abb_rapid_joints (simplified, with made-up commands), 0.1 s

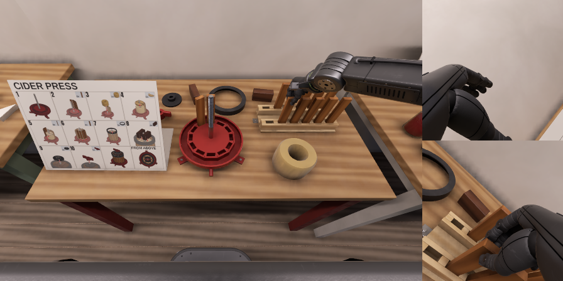R joints 105 53 -122 95 65 -44 57, 605 -279 152, 1 0 -100, 100 0 1, 7, tips 13 30 105, 20 49 106, 5 50 105, -8 34 49, -18 34 44. L joints 84 106 -64 114 127 -36 -26, 450 404 420, 55 -27 -79, -71 34 -62, 81, tips 13 10 103, 18 -89 104, 3 -90 105, -11 -90 102, -24 -88 86. Torso joints 686. Base. Head 0 54. Camera 125 1 586, 58 0 -81, 0 -100 0
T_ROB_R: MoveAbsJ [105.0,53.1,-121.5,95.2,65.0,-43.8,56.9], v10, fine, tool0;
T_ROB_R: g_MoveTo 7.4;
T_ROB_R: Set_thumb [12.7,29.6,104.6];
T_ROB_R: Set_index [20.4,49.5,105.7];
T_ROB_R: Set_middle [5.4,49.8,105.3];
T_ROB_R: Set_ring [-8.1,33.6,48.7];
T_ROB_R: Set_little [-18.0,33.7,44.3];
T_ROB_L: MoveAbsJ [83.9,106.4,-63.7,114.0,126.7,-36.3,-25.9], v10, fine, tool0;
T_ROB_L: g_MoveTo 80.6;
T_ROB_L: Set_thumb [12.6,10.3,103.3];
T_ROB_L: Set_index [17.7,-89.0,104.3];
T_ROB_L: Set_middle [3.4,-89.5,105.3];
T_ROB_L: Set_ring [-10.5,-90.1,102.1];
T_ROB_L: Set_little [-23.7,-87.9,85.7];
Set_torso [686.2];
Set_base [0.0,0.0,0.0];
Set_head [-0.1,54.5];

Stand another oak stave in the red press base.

T_ROB_R: MoveAbsJ [108.1,53.8,-120.1,96.2,68.5,-46.9,54.2], v150, fine, tool0;
T_ROB_R: g_MoveTo 0.0;
T_ROB_R: Set_thumb [13.8,42.7,100.0];
T_ROB_R: Set_index [19.1,42.9,103.7];
T_ROB_R: Set_middle [5.0,44.5,102.9];
T_ROB_R: Set_ring [-8.2,34.4,48.2];
T_ROB_R: Set_little [-17.9,34.4,43.7];
T_ROB_L: MoveAbsJ [83.9,106.4,-63.7,114.0,126.7,-36.4,-25.9], v10, fine, tool0;
Set_base [-0.1,0.1,0.0];
